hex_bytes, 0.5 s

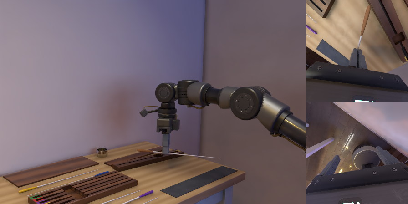R 758 430 1245, 0 100 0, 100 0 -2, 110. L 52 377 1196, -2 100 -8, 26 9 96, 2. Camera 462, 0 17 99, 100 -1 0

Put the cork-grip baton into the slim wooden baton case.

80080080080080080000085B8C57A9893886C63FF2
